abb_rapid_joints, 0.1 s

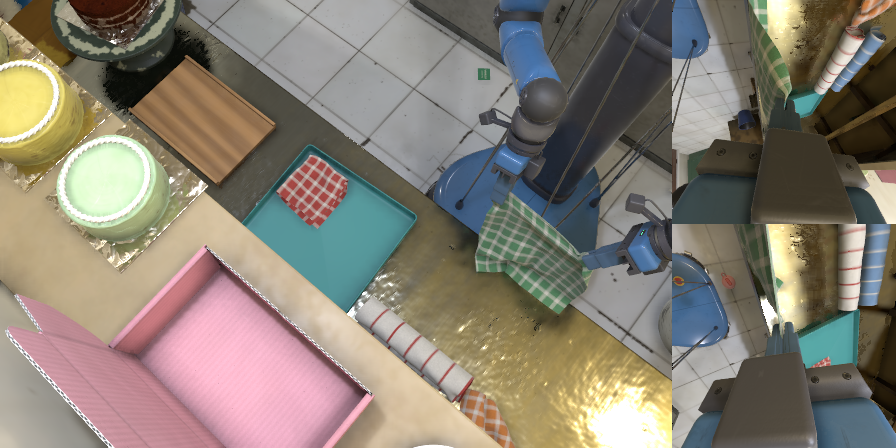R joints -39 -10 133 -8 -97 -56, 373 -18 1018, 42 16 -89, 90 1 43, 4. L joints 19 -18 140 33 -103 79, 373 188 1042, 41 -43 -81, 89 0 45, 2. Torso joints 776. Base. Camera 863 78 2078, -20 -26 -94, -69 73 -5
T_ROB_R: MoveAbsJ [-39.1,-10.4,133.3,-8.2,-97.5,-56.3], vmax, fine, tool0;
T_ROB_R: g_MoveTo 4.4;
T_ROB_L: MoveAbsJ [18.5,-17.8,140.2,33.1,-102.6,78.8], vmax, fine, tool0;
T_ROB_L: g_MoveTo 2.5;
Set_torso [775.6];
Set_base [0.0,0.0,0.0];

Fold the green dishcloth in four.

T_ROB_R: MoveAbsJ [-44.0,-10.2,133.4,-12.5,-103.5,-52.1], vmax, fine, tool0;
T_ROB_R: g_MoveTo 0.1;
T_ROB_L: MoveAbsJ [20.2,-19.5,138.5,33.0,-105.6,77.4], vmax, fine, tool0;
T_ROB_L: g_MoveTo 3.7;
Set_base [0.0,0.2,0.0];
